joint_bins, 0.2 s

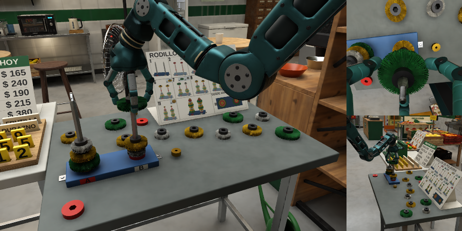R joints -10 28 94 14 -84 161, 564 110 202, 0 -1 -100, -85 -53 0, 76, tips 0 -50 152, 40 23 152, -38 22 152. Torso joints 834. Base. Camera 20 446 452, 68 -60 -42, -67 -74 -2

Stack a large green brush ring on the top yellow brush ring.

128 123 118 128 142 125 106 128 128 128 128 128 128 128 128 128 128 128 128 128
